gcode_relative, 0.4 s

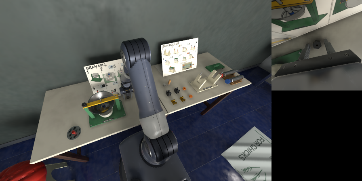R 498 14 17, -1 0 -100, -9 -100 0, 50. Base. Camera 12 127 742, 57 -22 -79, -36 -93 0

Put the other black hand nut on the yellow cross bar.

G91 G1 X-0.1 Y0.0 Z-0.3 A0.0 B0.0 C0.0 S10.1
